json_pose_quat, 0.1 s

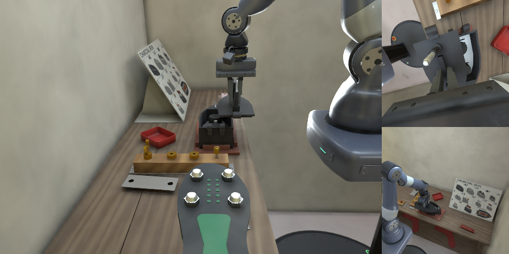R 382 -92 144, 0 0 -100, 100 -1 0, 12. Base. Camera 457 721 412, 7 -91 -40, -100 -6 -4
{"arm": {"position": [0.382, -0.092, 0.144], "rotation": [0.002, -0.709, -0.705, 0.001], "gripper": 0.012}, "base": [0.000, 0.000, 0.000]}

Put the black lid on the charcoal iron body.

{"arm": {"position": [0.387, -0.093, 0.143], "rotation": [0.003, -0.709, -0.705, 0.001], "gripper": 0.000}}
